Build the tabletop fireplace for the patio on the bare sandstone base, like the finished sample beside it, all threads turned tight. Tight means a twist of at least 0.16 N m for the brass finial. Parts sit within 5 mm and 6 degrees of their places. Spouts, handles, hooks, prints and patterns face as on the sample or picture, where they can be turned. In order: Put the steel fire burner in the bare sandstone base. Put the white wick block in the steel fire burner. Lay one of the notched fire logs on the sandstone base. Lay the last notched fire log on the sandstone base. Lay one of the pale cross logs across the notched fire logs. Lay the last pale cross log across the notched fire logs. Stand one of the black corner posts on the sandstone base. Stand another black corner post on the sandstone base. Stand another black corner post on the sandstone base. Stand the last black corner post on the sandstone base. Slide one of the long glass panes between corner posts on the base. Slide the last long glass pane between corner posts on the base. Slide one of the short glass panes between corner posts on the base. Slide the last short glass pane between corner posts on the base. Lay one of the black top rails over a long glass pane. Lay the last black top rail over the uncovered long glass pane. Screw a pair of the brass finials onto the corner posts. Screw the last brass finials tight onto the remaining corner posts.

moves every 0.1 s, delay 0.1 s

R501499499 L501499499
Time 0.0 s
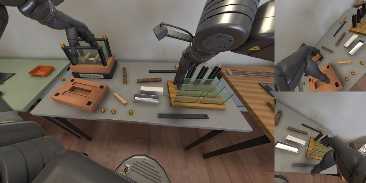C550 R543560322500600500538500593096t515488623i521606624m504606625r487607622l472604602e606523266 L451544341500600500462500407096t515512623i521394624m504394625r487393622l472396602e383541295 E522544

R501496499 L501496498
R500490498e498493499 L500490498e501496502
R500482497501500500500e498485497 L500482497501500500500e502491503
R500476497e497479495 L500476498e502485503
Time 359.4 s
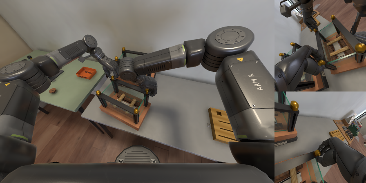C553 R517609337500600500596500528012t515533624i521566626m505554624r487557622l472559609e565535316 L462609367500600499405500531018t515469624i521436625m504436625r487441622l472439609e409556308 E500551

R500497503500487500500t500499500i500501500m500502500r500502500l500502500 L501497499501487500500t500501500i500498500r500498500l500498500
R500498502501477500500t500498500i500501500m500502500r500503500l500503500 L501497499500477500500t500501500i500498500m500498500r500497500l500497500
R500498502501463500500t501498500i500502500m500503500r500504500l500504500e517489496 L500498499500463500500t500501500i500498500m500497500r500497500l500497500
R500498501501452500500t501495500i500505500m500506500r500506500l500506500 L500499499500453500500t501503500i500496500m500496500r500496500l500496500
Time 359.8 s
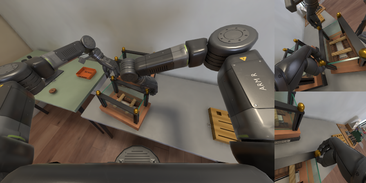C553 R517609337500600500587500549017t514530624i522568626m504557624r487559622l472561609e569533315 L462608367500600500400500507023t515472625i522434625m504434625r487438622l472437609e400555303 E500551

R499497500500451500500t501494500i500506499m500513500r500510500l500509500e531485491 L501499499500452500500
R499498499500456500500i500503500m500513500r500509500l500509500 L501500498500457500500m500499500r500497500l500497500e481483485
R500498499500460500500i500499500m500512500 L501499499500461500500t500502500i499500500r500493500l500494500
R501499499500461500500i499496500m500503501 L501498499500462499500i500501500r500494500
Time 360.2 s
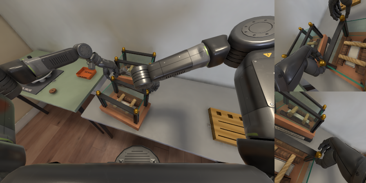C553 R517608338500600500546500589031t515525624i522573625m504568624r487568622l472569609e578529312 L462608367499600500412499452029t516474625i522430625m504431625r487435622l472434609e392551297 E500551

R502499499500461501500m500498500e534498487 L502498499500463499500m500499500r500496500
R502499498500461501500 L502499498500464500500l500498500e500497501
R502499498500458500500m500498500 L502498499500462500500
R501500498500455500500e533498482 L501500499500458500500i500499500
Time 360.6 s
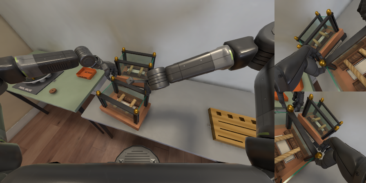C553 R517608337500600499484501599031t515524624i521570625m504570625r487570622l472572609e595529305 L462608366500600499454499411030t515476625i521431625m504430625r487430622l472428609e391546296 E500551

R501498499500456501500 L501497501501459500500
R501499499500464501500 L500498501501467500500
R501500499500472501500e502485493 L500499500500474500500
R500499499500476500500 L500499499499478500500
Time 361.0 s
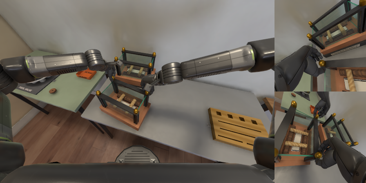C553 R517609337501600500436501577031t515524624i521570625m504570625r487570622l472572609e602527301 L461608367500600500500500400031t515476625i521430625m504430625r487430622l472428609e395546299 E500551

R500498500500477500500 L500499499500478500500
R500499499500477500500e501501499 L500500499500478500500
R500499500501476500500e512523501 L500499499500478501500
R501499499500475500500e519541502 L501499499500478501500
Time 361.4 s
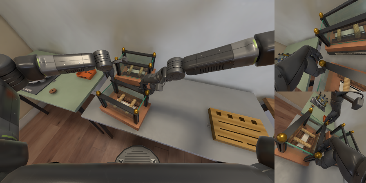C553 R517609337501600500415501552031t515524624i521570625m504570625r487570622l472572609e601522299 L462608367501600500532500405031t515476625i521430625m504430625r487430622l472428609e401547304 E500551

R502499499500474501500e517545502 L501498499500478500500
R501499498500474501500e510543503 L501499499499478500500
R500499498500470500500e503548507 L500499499499473500500
R500499499500459499500e491548511 L499500499500463500500
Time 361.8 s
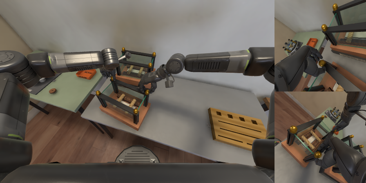C553 R517608337500600500401500514031t515524624i521570625m504570625r487570622l472572609e607543301 L461608367500600500563499423031t515476625i521430625m504430625r487430622l472428609e410547309 E500551

R501500499500449500500 L499500499500455500500e536501515
R500500499500443501500 L500500499500450501500e543490516
R499499499501448501500 L500499499499448501500
R499498499501468500500e476505512 L499497499500447501500e547482510
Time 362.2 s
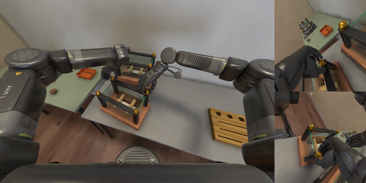C553 R517609337500600500417499445031t515524624i521570625m504570625r487570622l472572609e595554308 L461609367500600500598500478031t515476625i521430625m504430625r487430622l472428609e427547315 E500551

L499498498500453500500
L500495500502471500500
hold
L499499499500499500500
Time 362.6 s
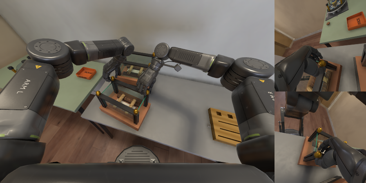C553 R517608337500600500428500431031t515524624i521570625m504570625r487570622l472572609e592554310 L461608367500600500595500531031t515476625i521430625m504430625r487430622l472428609e436544316 E500551

hold
Ri500499500m500499500r500498500l500499500 L499500499t500498500i500501500m500501500r500502500l500502500
R500500499t500504500i500495500m500495500r500494500l500495500 Lt500494500i500505500m500505500r500506500l500505500
R500501499 L499501499l500505500
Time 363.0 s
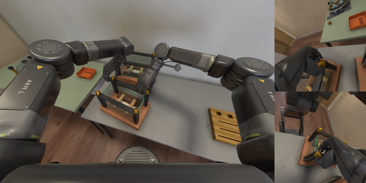C553 R517609337500600500428500431031t515524624i521569625m504570625r487570622l472572609e592554310 L461608367500600500595500531031t515476625i521430625m504430625r487430622l472428609e437544316 E500551

Rt500504500i500495500m500495500r500494500l500495500 Lt500495500i500505500m500505500r500506500l500505500e502498500
Rt500504500i500495500m500495500r500494500l500495500 Lt499500500i500505500m500505500r500506500l501505500
R499499499t500504500i501500500m500495500r500494500l500495500 Li500505500m500505500r500506500l501505500
Rt500499500m500495500r500494500l500495500 Li499500500m500505500r500506500l500505500
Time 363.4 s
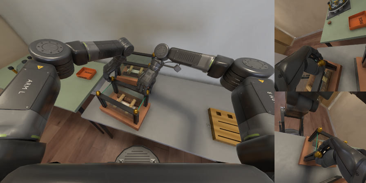C553 R517609337500600500428500431022t515528624i521565626m504564625r487562622l472565609e592554310 L461609367500600500595500531022t515472625i522435626m504436625r487437622l472435609e437544317 E500551

Rt500504499i500496499m500500499r500498500l500496500 Lt500494499i499502500m500500499l500504500
Rt501510497i499492498m500499499 Lt501487497i499505498m500500499
R500499499500505500500t500511497 L500499499500505500500t501483495i500508497m500502498
R500499499500512500500t500512497m500497499 L500499498500512500500t501485496
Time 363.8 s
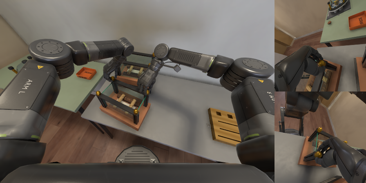C553 R517609337500600500428500431020t515528624i521564626m504563625r487558622l472560609e592554310 L461609367500600500595500531020t515472625i521437626m504437625r487443622l472440609e437544317 E500551

R500499499500526500500i500492498 L499499498500527500500i500509498m501505499l500501500
R499499498500541500500t502512497e530492484 L499499499500543500500
R499499498500548500500 L499499499500550500500e469481490
R499499498500548500500t503513496m500496498 L500499498500550500500t501484496i499510497
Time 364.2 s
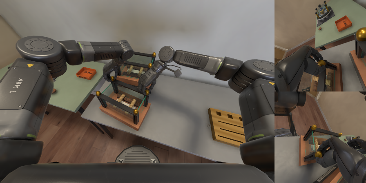C553 R517609337501600500408500460019t514530624i522564626m504563625r487558622l472560609e600553305 L461609367500600500600500494019t515470625i521437626m504438625r487443622l473441609e430540315 E500551

R499498499500544500500t503515496i499490497e518475486 L500499499500545500500t501482495i499511497m500505498
R499499500500538500500m500495498 L499499499500539500500i499511496
R498499500500534500500m501496499 L499499499500534499500
R498499499500532500500e500477497 L499499499500533499500
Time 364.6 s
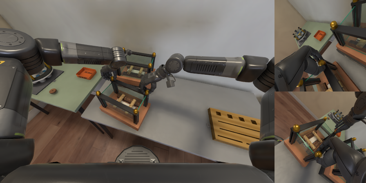C553 R517610337501600500402501521018t514530624i522564626m503562625r487558622l472560609e608544300 L461610367499600500576500435018t516470625i521436626m504438626r487443622l473441609e417535311 E500551

R499499498500532500500 L499499499500533500500
R499499498500532500500 L499499499501533500500e475499486
R499499499500534500500 L499499499501533499500
R499499500500538500500e489501509 L499499499500537499500
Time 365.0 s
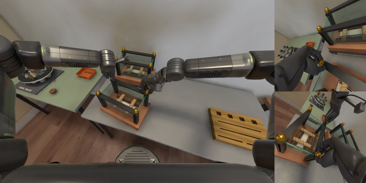C553 R517609337500600500422501562018t514530624i522564626m504562625r487558622l472560609e608537300 L461609367500600500537500407018t516470625i521436626m504438625r487443622l473441609e406534305 E500551

R499499501500545500500 L499499499499546500500e473500481
R499499501501546500500 L499499499500548500500e479495483
R499499500501540500500t504515496 L499499499500541499500
R500498499500534500500 L499499499500534499500
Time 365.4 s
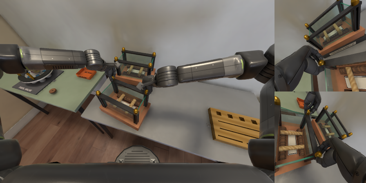C553 R517609337500600500470500595018t514530624i522564626m504562625r487558622l472560609e600538305 L461609367499600499477499403018t516470625i521436626m504438625r487443622l473441609e396533298 E500551

R500499500499531499500 L500499500500531500500
R500499500499531499500 L500499500500531500500e492521498
R500499499500531499500 L500499500500532500500t499483495e492532499
R500499499500531500500 L499499499500533500500e495538502
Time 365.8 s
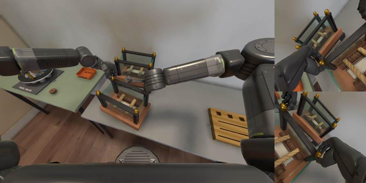C553 R517609338500600500521500598018t515530624i522564626m504562625r487558622l472560609e587541312 L461609367500600499431499427018t516470625i521436626m504438625r487443622l473441609e392541296 E500551

R500499499500533500500e471505510 L500498499501535500500e501541504
R501499499499539500500e466496509 L501498499501540500500e511541510
R501499499499544500500e460485507 L501499499500546500500
R501499500500548500500e462487505 L500499499500551500500
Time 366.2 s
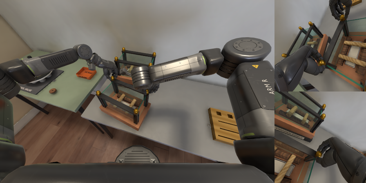C553 R517609338500600500566501575018t515530624i522564626m504562625r487558622l472560609e574539315 L461609367500600500404499472018t516470625i521436626m504438625r487443622l473441609e397556300 E500551

R501499500500550500500e467491503 L501499499500552500500
R501499499500534500500 L502498499500536500500
R502499499500515500500 L502498499500516500500
Rt503512496
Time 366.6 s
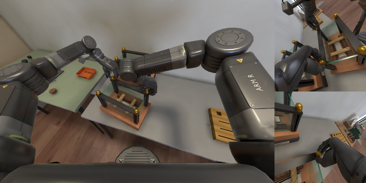C553 R517609337500600500596500528018t515530624i522564626m504562625r487558622l472560609e565537316 L461609366500600499405501530018t515470625i521436626m504438625r487443622l473441609e409557308 E500551

Rt503510497i499492498m500498499
hold
R500499499
hold
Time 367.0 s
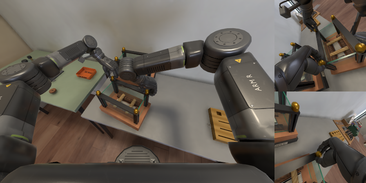C553 R517609337500600500596500527018t516530624i522564626m504562625r487558622l472560609e565537316 L461609366500600499405500531018t515470625i521436626m504438626r487443622l473441609e409557308 E500551

hold
L502498499
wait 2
L501498499
hold
R501498499500499500500t501506499i499495499m500499500 Lt500491497i500507498m500503498
